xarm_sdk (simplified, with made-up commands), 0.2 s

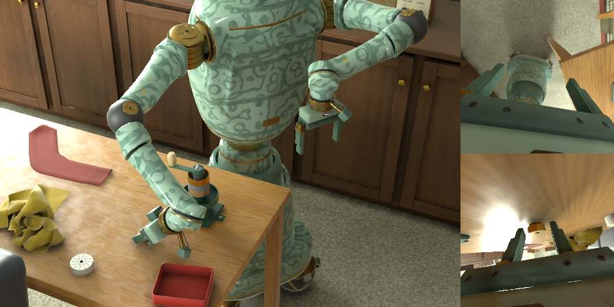R 372 -518 18, -66 -31 -68, 42 -91 1, 44. L 397 1 139, -1 0 -100, 0 -100 0, 110. Camera 1687 -980 1268, -71 39 -59, 49 87 -1
right.set_servo_cartesian([372.3, -518.1, 17.7, 179.4, 47.0, 24.3])
right.set_gripper_position(339)
left.set_servo_cartesian([397.3, 0.9, 139.0, -179.7, 0.5, 0.0])
left.set_gripper_position(850)

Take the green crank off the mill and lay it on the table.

right.set_servo_cartesian([371.8, -517.8, 39.2, 179.8, 46.0, 25.1])
left.set_servo_cartesian([397.2, 0.9, 139.0, -179.8, 0.5, 0.0])
